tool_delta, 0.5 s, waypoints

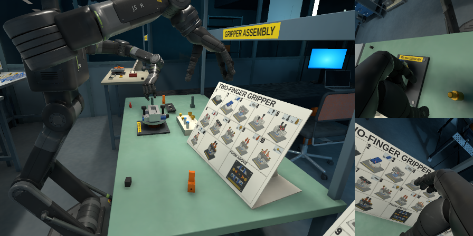R 89 99 605, 0 100 0, 98 0 20, 96, tips 15 -12 123, 21 106 124, 4 106 125, -13 107 122, -28 104 102. L -155 311 1163, 17 98 -11, 53 0 85, 31, tips 15 -11 125, 15 -71 125, 6 -44 74, -10 -40 66, -21 -39 59. Base. Camera 429, 0 35 94, 100 0 0

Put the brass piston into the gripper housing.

R500501500500500500500 L535516544494493474481t500486499i501508499m500500500r500499500l500500500 B500500500
